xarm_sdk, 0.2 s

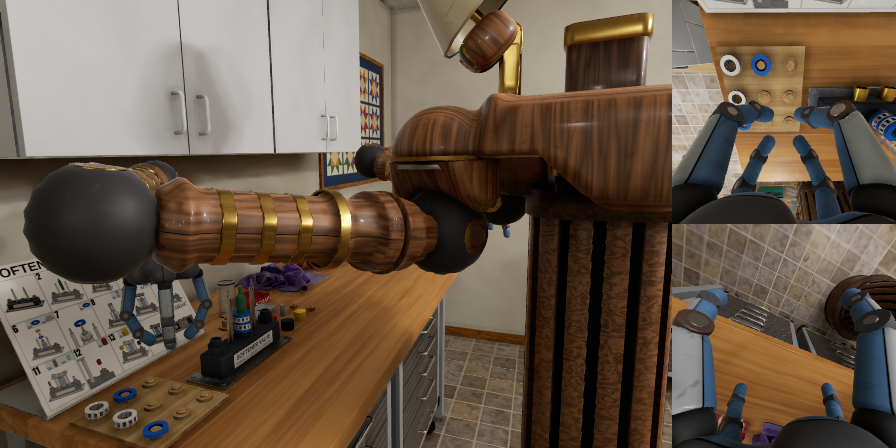R 248 -722 1133, 0 0 -100, 25 97 0, 195, tips 0 -110 179, 109 0 179, 0 109 179, -109 0 179. L 574 343 1086, 0 -1 -100, 77 -64 0, 48, tips 0 34 179, 33 0 179, 0 -34 179, -34 0 179. Base. Camera -104 876 1411, 50 -85 -15, -87 -50 -3
right.set_servo_cartesian([247.6, -722.0, 1133.1, 179.9, -0.1, 165.8])
right.set_gripper_position(850)
right.move_thumb(0.0, -109.6, 178.9)
right.move_index(109.4, 0.0, 179.0)
right.move_middle(0.0, 109.4, 179.0)
right.move_ring(-109.4, 0.0, 179.0)
left.set_servo_cartesian([574.1, 343.0, 1086.1, 180.0, 0.4, 50.5])
left.set_gripper_position(208)
left.move_thumb(0.0, 33.9, 179.1)
left.move_index(33.5, -0.1, 178.8)
left.move_middle(-0.3, -33.5, 178.8)
left.move_ring(-33.6, 0.1, 178.8)
base.move(0.0, 0.0, 0.0)

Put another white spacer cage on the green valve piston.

right.set_servo_cartesian([247.6, -721.8, 1133.3, 179.9, -0.1, 165.8])
left.set_servo_cartesian([573.7, 385.1, 1059.4, 180.0, 0.1, 50.6])
left.move_thumb(0.0, 34.0, 178.7)
left.move_index(33.4, -0.1, 178.6)
left.move_middle(-0.3, -34.1, 178.7)
left.move_ring(-33.6, 0.1, 178.5)
base.move(0.0, 0.1, 0.0)
